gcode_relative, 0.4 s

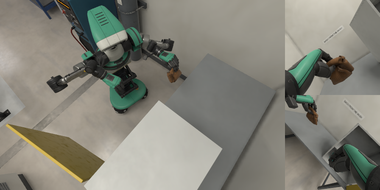R 440 -144 1206, 15 10 -98, 85 49 18, 0, tips 15 43 123, 21 53 125, 4 51 124, -13 51 122, -28 53 109. L 552 209 1199, 70 12 -71, -70 -12 -71, 3, tips 15 -46 121, 18 -65 126, 4 -63 127, -13 -53 121, -28 -55 110. Base. Camera 875 -242 1993, -35 20 -91, 60 80 -5

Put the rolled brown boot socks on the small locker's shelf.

T1 G91 G1 X0.2 Y-0.3 Z-0.1 A0.0 B0.0 C0.0 S0.2
T2 G91 G1 X0.1 Y-0.3 Z0.0 A-0.1 B0.0 C0.2 S0.0
M100 (base) 19.7 -108.7 -5.7
